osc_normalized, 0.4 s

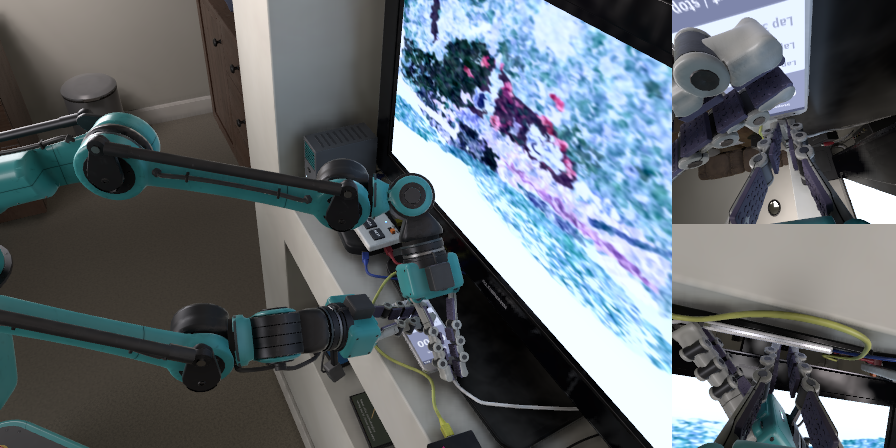R 797 378 40, 62 70 -34, -75 66 0, 12. L 866 304 39, 47 -53 -71, 75 66 0, 10. Camera 889 -229 757, -27 70 -66, 93 37 1

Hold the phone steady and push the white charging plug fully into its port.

[0.013, -0.016, -0.005, 0.000, 0.000, 0.000, 0.78, -0.033, 0.035, 0.000, 0.000, 0.000, 0.000, 1.00]
